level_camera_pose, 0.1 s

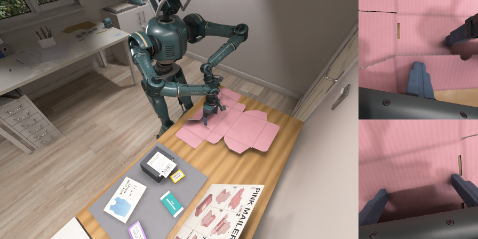R 183 785 686, 8 99 -6, -63 0 -78, 110. L 221 761 822, 31 86 -41, -80 0 -60, 0. Base. Camera 1621, -1 76 65, 100 1 0
R546696421508599494437500422110 L555690456531586459420500440000 B500500500

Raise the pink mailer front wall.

R545701422506600494439500421110 L557693454531586460420500439000
